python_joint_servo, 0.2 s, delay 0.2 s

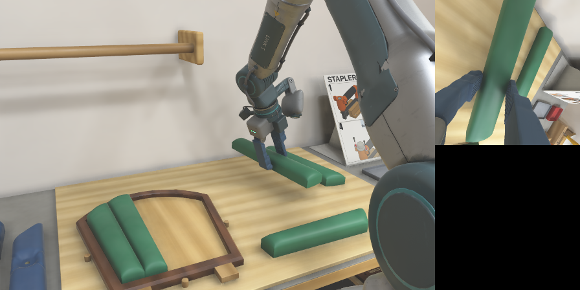R joints -5 42 92 140 -37 5, 698 -33 94, 29 -36 -89, 46 -76 46, 48. Torso joints 130. Base. Camera -205 245 446, 94 -11 -34, -11 -99 0
arm.servo_j([-0.094, 0.733, 1.614, 2.438, -0.638, 0.082])
arm.gripper.move(0.048)
torso.move(0.130)
base.move(0.000, 0.000, 0.000)

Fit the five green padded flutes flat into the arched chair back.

arm.servo_j([-0.135, 0.589, 1.867, 2.218, -0.360, -0.077])
arm.gripper.move(0.039)
